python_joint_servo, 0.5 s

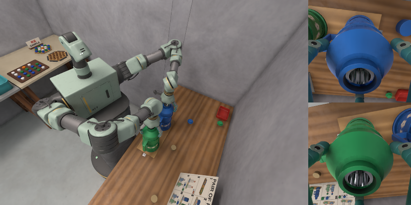R joints 106 -12 -105 94 -99 84 -169, 362 153 240, 0 0 -100, 41 91 0, 107, tips 0 -62 147, 53 31 147, -54 31 146. L joints -47 106 42 139 -116 93 173, 310 347 240, 0 0 -100, -78 63 0, 110, tips 0 64 147, 54 -31 147, -54 -31 146. Torso joints 427. Base. Camera 645 -158 1025, -42 47 -78, 71 70 4
right.servo_j([1.851, -0.201, -1.838, 1.644, -1.730, 1.470, -2.947])
right.gripper.move(0.107)
right.move_thumb(0.000, -0.062, 0.147)
right.move_index(0.053, 0.031, 0.147)
right.move_middle(-0.054, 0.031, 0.146)
left.servo_j([-0.826, 1.847, 0.735, 2.418, -2.018, 1.627, 3.016])
left.gripper.move(0.110)
left.move_thumb(0.000, 0.064, 0.147)
left.move_index(0.054, -0.031, 0.147)
left.move_middle(-0.054, -0.031, 0.146)
torso.move(0.427)
base.move(0.000, 0.000, 0.000)

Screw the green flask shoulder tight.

right.servo_j([1.832, -0.208, -1.853, 1.633, -1.740, 1.458, -2.945])
right.gripper.move(0.089)
right.move_thumb(0.000, -0.029, 0.144)
right.move_index(0.009, 0.006, 0.137)
right.move_middle(-0.009, 0.006, 0.137)
left.servo_j([-0.857, 1.850, 0.722, 2.411, -2.036, 1.593, 3.029])
left.gripper.move(0.089)
left.move_thumb(0.000, 0.030, 0.144)
left.move_index(0.009, -0.006, 0.136)
left.move_middle(-0.010, -0.006, 0.137)
